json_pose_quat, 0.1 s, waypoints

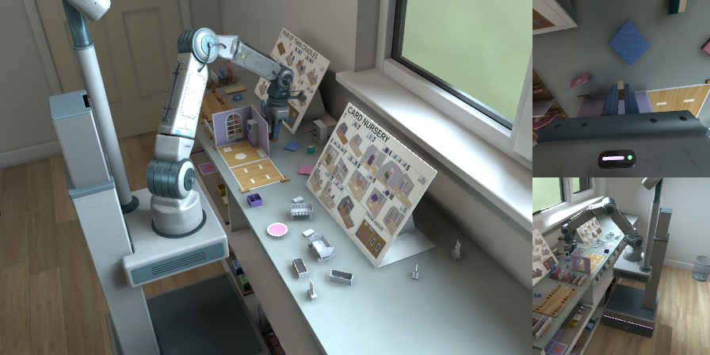R 488 262 776, -14 0 -99, -7 -100 1, 9. Base. Camera -110 -1229 1710, 29 77 -57, 92 -38 -5
{"arm": {"position": [0.488, 0.262, 0.776], "rotation": [0.000, 0.997, -0.035, -0.070], "gripper": 0.009}, "base": [0.000, 0.000, 0.000]}

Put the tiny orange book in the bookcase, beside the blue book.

{"arm": {"position": [0.484, 0.199, 0.796], "gripper": 0.008}, "base": [0.000, 0.000, -0.001]}
